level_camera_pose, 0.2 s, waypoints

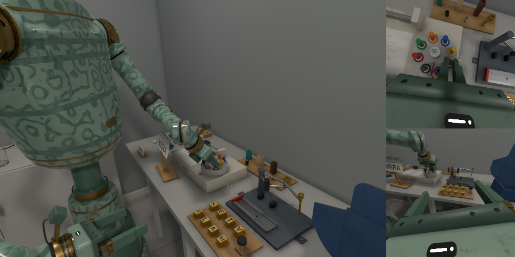R -174 369 412, 77 8 63, 63 -25 -74, 110. L 51 442 778, 54 79 30, 48 1 -88, 10. Base. Camera 543, -3 35 94, 100 8 0
R456592353577508563563475426110 L513610445554579530548501412010 B500500500

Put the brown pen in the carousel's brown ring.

L513611445554579530548501412000
